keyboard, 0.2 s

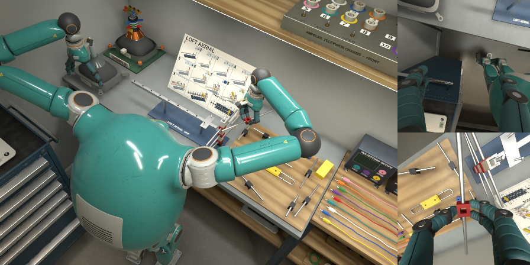R 266 973 849, -1 100 1, -48 -1 88, 19, tips 0 -19 145, 12 17 147, -12 17 147. L -403 852 935, 0 100 0, 89 0 -46, 126, tips 0 75 145, 12 -74 147, -12 -74 147. Base. Camera 1186, 5 78 62, 100 -6 0

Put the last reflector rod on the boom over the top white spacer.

R> a22 r16 w3 q8 x15
